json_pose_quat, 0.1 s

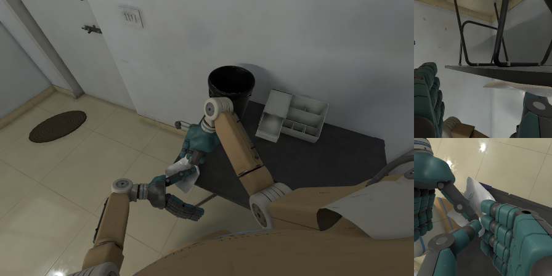R 463 -103 824, -2 39 -92, 89 -40 -19, 0, tips 0 -13 181, 43 6 184, 14 7 184, -14 7 184, -43 6 184. L 348 -63 760, -23 -93 -29, 97 -24 -1, 156, tips 0 96 181, 43 -93 184, 14 -93 184, -14 -93 184, -43 -93 184. Camera 85 -25 1488, 55 -21 -81, -35 -94 0
{"right": {"position": [0.463, -0.103, 0.824], "rotation": [0.176, -0.832, -0.517, -0.097], "gripper": 0.000, "thumb": [0.000, -0.013, 0.181], "index": [0.043, 0.006, 0.184], "middle": [0.014, 0.007, 0.184], "ring": [-0.014, 0.007, 0.184], "little": [-0.043, 0.006, 0.184]}, "left": {"position": [0.348, -0.063, 0.760], "rotation": [0.367, 0.630, 0.497, -0.471], "gripper": 0.156, "thumb": [0.000, 0.096, 0.181], "index": [0.043, -0.093, 0.184], "middle": [0.014, -0.093, 0.184], "ring": [-0.014, -0.093, 0.184], "little": [-0.043, -0.093, 0.184]}}

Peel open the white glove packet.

{"right": {"position": [0.463, -0.103, 0.825], "rotation": [0.177, -0.832, -0.517, -0.097], "thumb": [0.000, 0.016, 0.165], "index": [0.043, -0.005, 0.178], "middle": [0.014, -0.005, 0.178], "ring": [-0.014, -0.005, 0.178], "little": [-0.043, -0.005, 0.178]}, "left": {"position": [0.345, -0.063, 0.752], "rotation": [0.340, 0.620, 0.513, -0.486], "gripper": 0.149, "thumb": [0.000, 0.092, 0.183]}}
